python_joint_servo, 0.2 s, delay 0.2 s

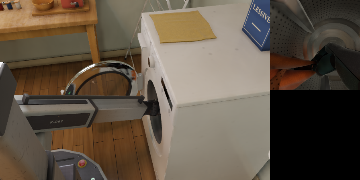R joints 65 57 281 -104 -21 81, 326 -766 339, -32 -52 -79, 49 -81 33, 0, tips 14 39 122, 21 53 121, 5 53 126, -12 47 120, -28 50 106. Torso joints 384. Camera -432 -366 1414, 69 -11 -72, -17 -99 -2
arm.servo_j([1.127, 0.994, 0.281, -1.820, -0.372, 1.415])
arm.gripper.move(0.000)
arm.move_thumb(0.014, 0.039, 0.122)
arm.move_index(0.021, 0.053, 0.121)
arm.move_middle(0.005, 0.053, 0.126)
arm.move_ring(-0.012, 0.047, 0.120)
arm.move_little(-0.028, 0.050, 0.106)
torso.move(0.384)

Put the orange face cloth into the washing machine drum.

arm.servo_j([1.128, 0.994, 0.281, -1.819, -0.372, 1.414])
arm.gripper.move(0.010)
arm.move_thumb(0.015, 0.027, 0.123)
arm.move_index(0.022, 0.073, 0.123)
arm.move_middle(0.004, 0.079, 0.127)
arm.move_ring(-0.015, 0.080, 0.124)
arm.move_little(-0.033, 0.078, 0.106)
